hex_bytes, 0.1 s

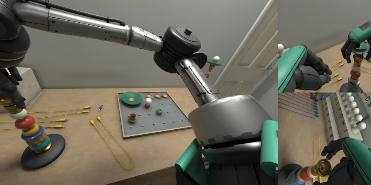R -308 209 201, 1 100 1, -96 1 26, 59, tips 15 10 124, 24 83 125, 7 83 125, -10 41 65, -22 39 58. L -458 155 126, 59 79 19, -1 25 -97, 0, tips 14 -43 124, 22 -52 126, 4 -52 125, -12 -51 122, -28 -53 109. Base. Head -41 24. Camera 472, 8 55 83, 99 -15 0

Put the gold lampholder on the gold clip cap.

7FE8017C28008008006FA7FF81F8008007F28008008008008007F380C80A7FF813800800800800800800FFF800800800800800800800800800800800800800800800800800800800800
